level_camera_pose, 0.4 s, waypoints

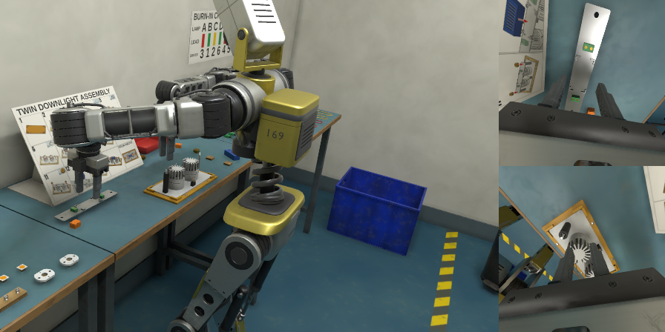R -195 585 1416, 3 100 3, -72 0 69, 28. L -391 659 1243, 0 100 -1, 90 0 -43, 52. Base. Camera 713, 5 38 92, 99 -13 0
R451646604503600503428500569028 L402665561500600499590500457052 B500500500

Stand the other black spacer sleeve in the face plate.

R446647624516599501492500600032 L402667561499600500590501457052
